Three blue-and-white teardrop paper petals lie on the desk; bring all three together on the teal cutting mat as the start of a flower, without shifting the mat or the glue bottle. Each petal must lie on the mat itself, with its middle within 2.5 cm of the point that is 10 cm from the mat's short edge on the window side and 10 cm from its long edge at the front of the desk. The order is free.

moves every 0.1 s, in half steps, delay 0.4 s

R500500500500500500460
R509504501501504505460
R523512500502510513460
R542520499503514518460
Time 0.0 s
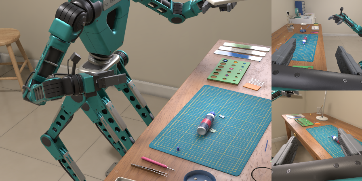C529 R477659557590507542542470414094e396690591 L572644660456507410412518544094e540675742

R558528499504518521460
R571534498505522524460
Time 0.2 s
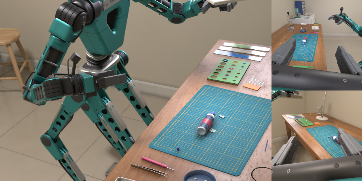C529 R478659557591508541542472414092e396690591 L572644660456507410412518544094e540675742

R580536498506522525460
R584536498506522525468
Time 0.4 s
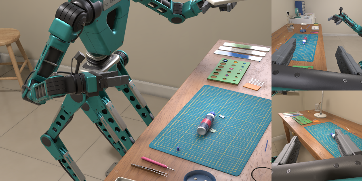C529 R483661557592514537539475411074e396689590 L572644660456507410412518544094e540675742

R585538497505524526500
R585536497505524526500e534482441
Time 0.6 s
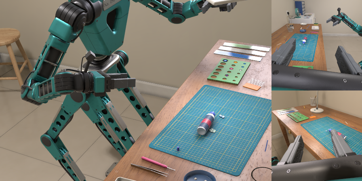C529 R491665557593522529534480408056e396688588 L572644660456507410412518544094e540675742

R587534498505522526500e551484437
R587534498505524526500e568486440
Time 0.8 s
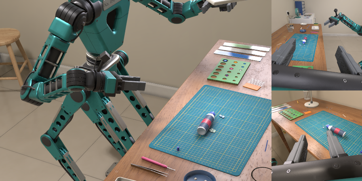C529 R500669557593530523528486405038e397686584 L572644660456507410412518544094e540675742

R586534495505524526500e585494450
R586534495505524526500e601502462
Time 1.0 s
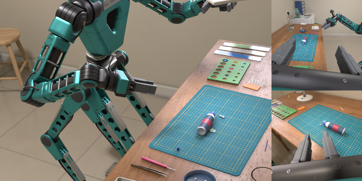C529 R510673557591539515521490403024e400684577 L572644660456507410412518544094e540675742

R588534496505524526500e612506475
R587534498505522526500e620504489
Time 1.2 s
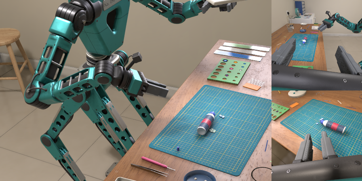C529 R519677557587548509513494401024e408683571 L572644660456507410412518544094e540675742

R587534498505522526500e623500500
R588534496505524526500e623494507
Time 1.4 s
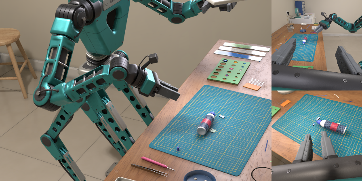C529 R529681556582557502505497400024e419683566 L572644660456507410412518544094e540675742

R587534498507524527500e622486513
R580530498505522526500e613478520
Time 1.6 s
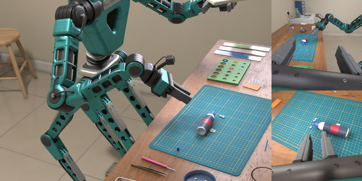C529 R536684556578562498499498400024e425683565 L572644660456507410412518544094e540675742

R568526498505520524500
R551520500504518521500
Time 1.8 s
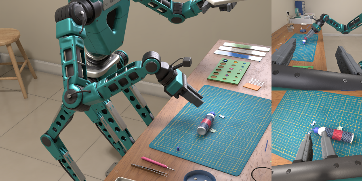C529 R546688556571570493491500400024e439683565 L572644660456507410412518544094e540675742

R537514501503514518500e556466503
R522508499502510513500e532470493
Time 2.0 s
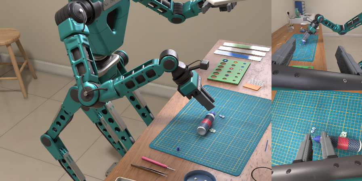C529 R558692556560579488480501402024e458681568 L572644660456507410412518544094e540675742

hold
hold
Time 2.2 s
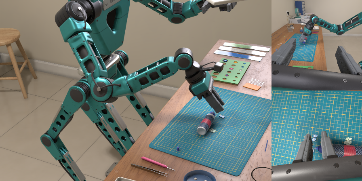C529 R564695556553584486473501404024e467677570 L572644660456507410412518544094e540675742

R500502500500500500497
R502514501500506500496e496498495
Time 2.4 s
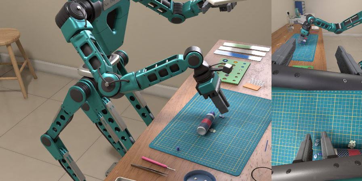C529 R566696555548586484469500405024e471674569 L572644660456507410412518544094e540675742

R502524501500510500500e492498493
R500524500501508498500e493502496
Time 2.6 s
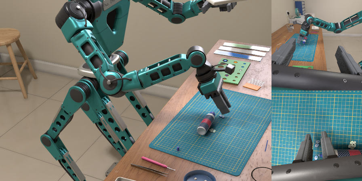C529 R566696555547587484469500405024e471674569 L572644660456507410412518544094e540675742

R498522499
R500516500
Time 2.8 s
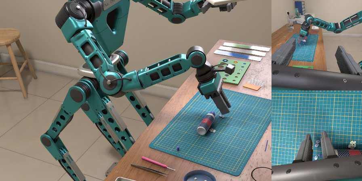C529 R567697556547587483467500406020e471673569 L572644660456507410412518544094e540675742

R500510500
hold
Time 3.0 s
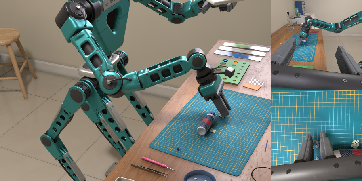C529 R567699556547587482464500407020e471673569 L572644660456507410412518544094e540675742

hold
R500502500499500502497
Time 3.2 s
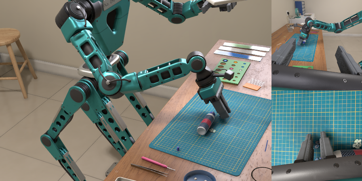C529 R567702555547586482463500407020e470674569 L572644660456507410412518544094e540675742

hold
R500502500500500500496
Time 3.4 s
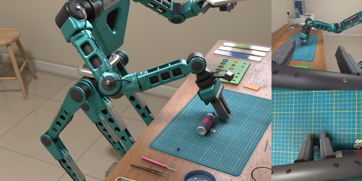C529 R567702556547586482464500407020e470674569 L572644660456507410412518544094e540675742

hold
R499502497500502500497
hold
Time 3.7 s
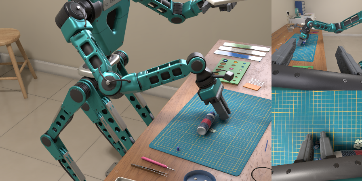C529 R567702556547587482464500407018e470674569 L572644660456507410412518544094e540675742

R500502500500500500500
hold
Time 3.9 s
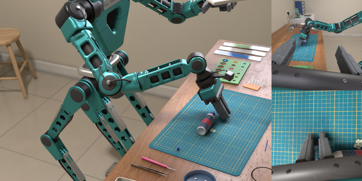C529 R567702556547587482464500407016e470674569 L572644660456507410412518544094e540675742

hold
R500496500
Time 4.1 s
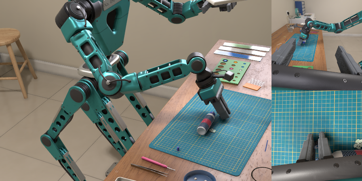C529 R567702556547586481463500407014e470674569 L572644660456507410412518544094e540675742

R500490500
R500484500
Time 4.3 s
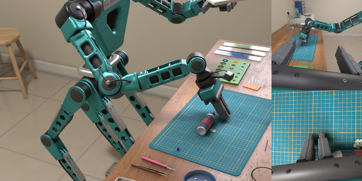C529 R567702555547586481463500407014e470674569 L572644660456507410412518544094e540675742

R500482500
hold
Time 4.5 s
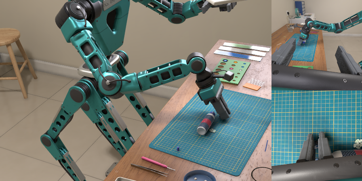C529 R566702556547587482463500407014e470674569 L572644660456507410412518544094e540675742

hold
hold
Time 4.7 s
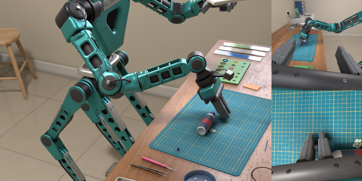C529 R566701556547587482463500407014e470674569 L572644660456507410412518544094e540675742

R501494522500494500500
R502490548500488500500
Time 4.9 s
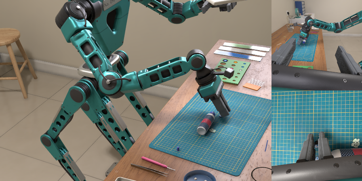C529 R566699556547586481463500407014e470673568 L572644660456507410412518544094e540675742

R505490575500484500500
R505494591500482500500
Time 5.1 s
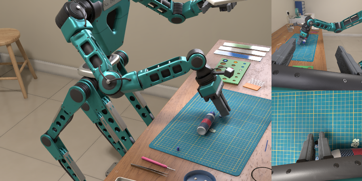C529 R566699555547586481463500407014e470673568 L572644660456507410412518544094e540675742

R505504591500480500500
R504512576502482501500
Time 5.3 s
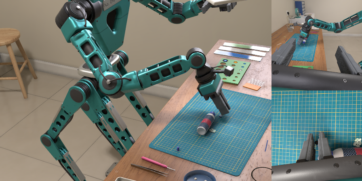C529 R567698561548586484467500405014e471674569 L572644660456507410412518544094e540675742

R502520552502486501500
R502522532500488500500
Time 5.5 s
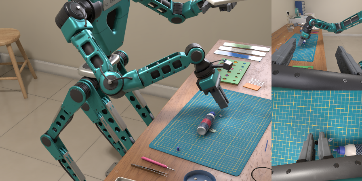C529 R567697568548586486472500404014e471674570 L572644660456507410412518544094e540675742

R501516514500492500500
R500510504500498500506
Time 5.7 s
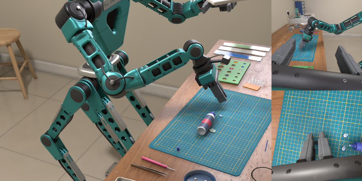C529 R567698578549586490479500402014e472676572 L572644660456507410412518544094e540675742

hold
hold
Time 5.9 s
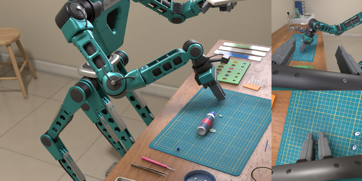C529 R568701583550587493485500401014e472677574 L572644660456507410412518544094e540675742

hold
hold
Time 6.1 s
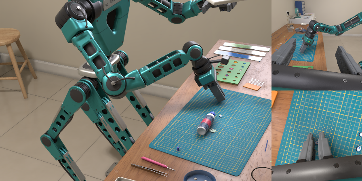C529 R568702584550587493486500401014e472678574 L572644660456507410412518544094e540675742

hold
R501494498
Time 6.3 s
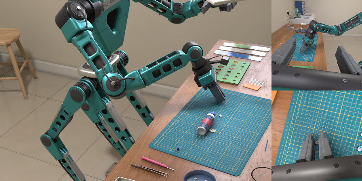C529 R568702584550587493486500401020e472678574 L572644660456507410412518544094e540675742

R500486496500498500503e503498502
R497472485500494500500
R496466467500488500500
R492472438500482500500
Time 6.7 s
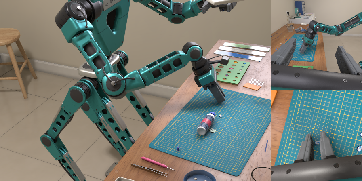C529 R568702584550587493486500401020e472678574 L572644660456507410412518544094e540675742

R490482418500480500500
R489492420500482500500
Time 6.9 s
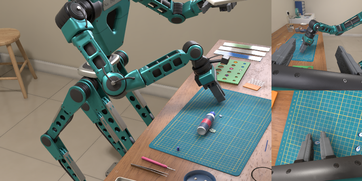C529 R568700583550587494488500401020e472677573 L572644660456507410412518544094e540675742

R493500433500484500500
R494506450500486500500
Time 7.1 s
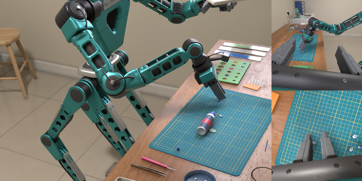C529 R567696578550586496493500400023e471674570 L572644660456507410412518544094e540675742

R497506466500490500500
R497504485500494500500
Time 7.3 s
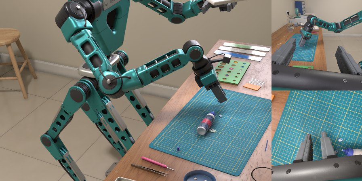C529 R566695568550587500501500400023e469671566 L572644660456507410412518544094e540675742

hold
R500502500
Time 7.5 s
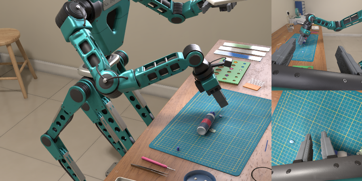C529 R565695563550587503506500400023e468670565 L572644660456507410412518544094e540675742

hold
R500502500500500500497
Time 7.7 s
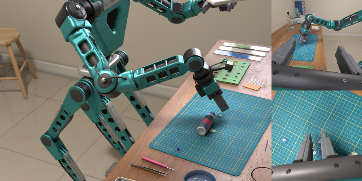C529 R565696559550587505510500401023e467669563 L572644660456507410412518544094e540675742

R500514500500498500496
R500526500
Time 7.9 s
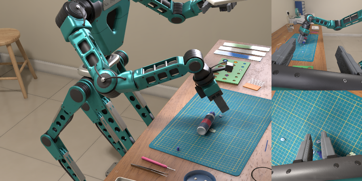C529 R565696559550587505511500401023e467669563 L572644660456507410412518544094e540675742

R500528500
R500522500500498500500
R500516500
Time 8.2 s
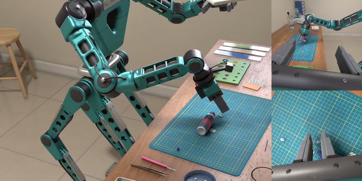C529 R565696559550587505511500401023e467670563 L572644660456507410412518544094e540675742

R500510500
hold
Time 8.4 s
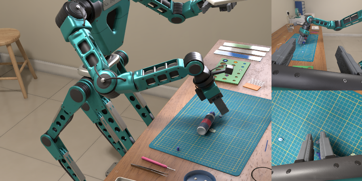C529 R565700559550587506512500401019e467671564 L572644660456507410412518544094e540675742

hold
R500502500500500500497
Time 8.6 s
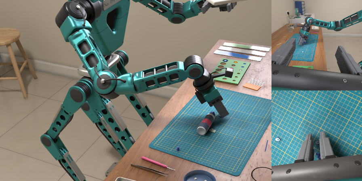C529 R565702559550587506513500401019e466671564 L572644660456507410412518544094e540675742

hold
hold
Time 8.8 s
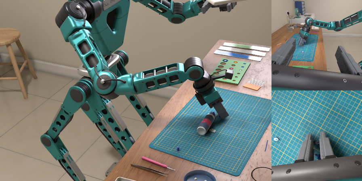C529 R565702559550587506513500401019e466671564 L572644660456507410412518544094e540675742

R500502500500502500497
hold
hold
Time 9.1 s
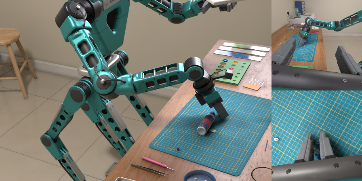C529 R565702559550587506513500401016e466671564 L572644660456507410412518544094e540675742

hold
R500496500
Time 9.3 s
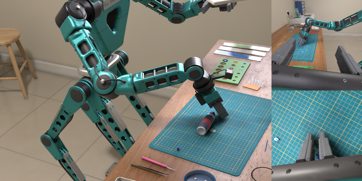C529 R565702559550587506512500401014e466671564 L572644660456507410412518544094e540675742

R500490500
R501484498
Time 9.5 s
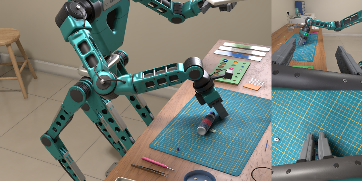C529 R565702559550586506512500401014e466671564 L572644660456507410412518544094e540675742

R500484500e503500502
R500490500
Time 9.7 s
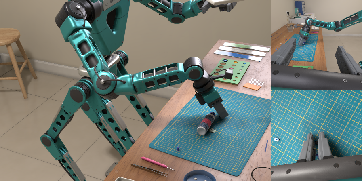C529 R565702559550587506512500401014e466671564 L572644660456507410412518544094e540675742

hold
hold
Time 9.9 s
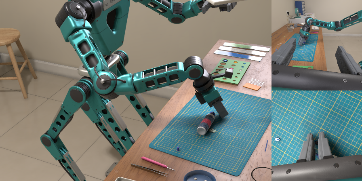C529 R565701559550587506512500401014e466671564 L572644660456507410412518544094e540675742

R504494514500510500500
R507490527500522500500
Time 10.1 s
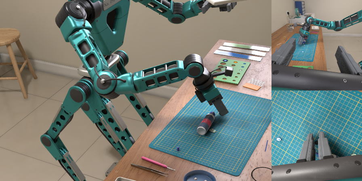C529 R565699559550587506512500401014e467671564 L572644660456507410412518544094e540675742

R511492544500530500500
R514494555500534500500
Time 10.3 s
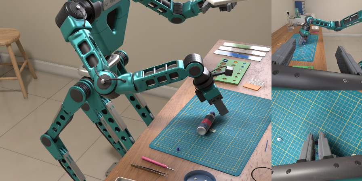C529 R565699558550587506512500401014e467671564 L572644660456507410412518544094e540675742

R513498561500536500500
R513502561500538500500
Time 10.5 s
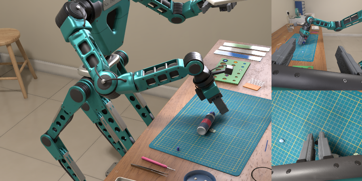C529 R566698562550586502504500400014e468672565 L572644660456507410412518544094e540675742

R513508554500536500496e526500522
R510514543500532500509e523492511
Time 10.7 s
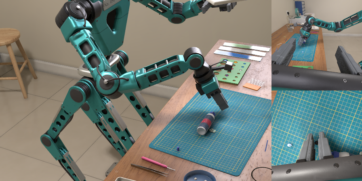C529 R567697568550586495491500400014e470673568 L572644660456507410412518544094e540675742

R506518525500526500500e518490506
R502520513500522500500e511490502
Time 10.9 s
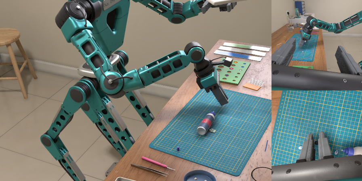C529 R568698573549587490480500402014e471674570 L572644660456507410412518544094e540675742

R501514505500512500500e505490496
R499508502502504501510e501492494
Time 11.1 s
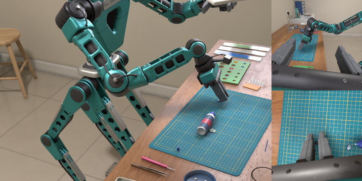C529 R570699579547586482464500407014e475674573 L572644660456507410412518544094e540675742

R498504499502500501505e499496495
R500502500500500500500
